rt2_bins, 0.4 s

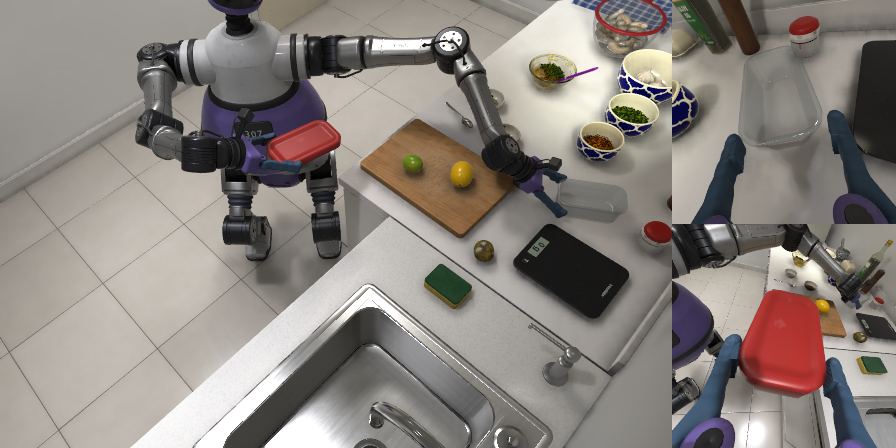R 491 143 250, -48 70 -53, 82 57 1, 97. L 479 825 42, 20 79 -57, 97 -24 0, 100. Camera 1290 312 1083, -58 -5 -81, 0 100 -6

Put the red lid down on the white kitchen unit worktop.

0 128 128 128 128 128 128 31 123 110 196 128 128 128 0
